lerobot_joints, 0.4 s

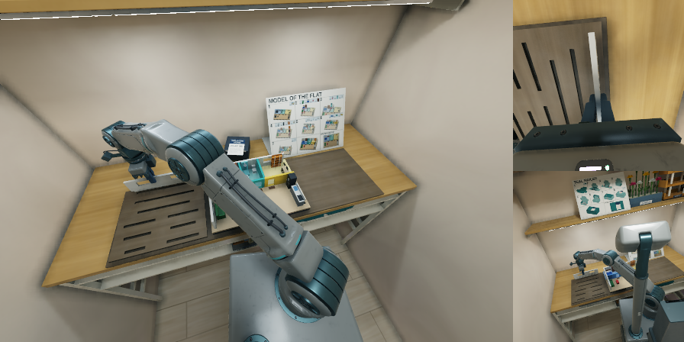R joints -49 53 8 55 -7 72 -45, 470 532 87, 0 0 -100, 98 18 0, 8. Torso joints 496. Base. Camera 1 144 643, 65 -6 -76, -9 -100 0
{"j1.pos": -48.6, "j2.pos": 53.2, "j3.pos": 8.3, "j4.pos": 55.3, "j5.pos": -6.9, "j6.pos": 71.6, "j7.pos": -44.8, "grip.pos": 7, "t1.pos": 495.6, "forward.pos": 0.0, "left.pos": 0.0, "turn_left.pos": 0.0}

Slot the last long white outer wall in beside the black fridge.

{"j1.pos": -45.5, "j2.pos": 40.8, "j3.pos": 5.5, "j4.pos": 66.4, "j5.pos": -3.6, "j6.pos": 72.7, "j7.pos": -43.3, "grip.pos": 6, "t1.pos": 496.1, "forward.pos": 0.1, "left.pos": 0.0, "turn_left.pos": 0.0}
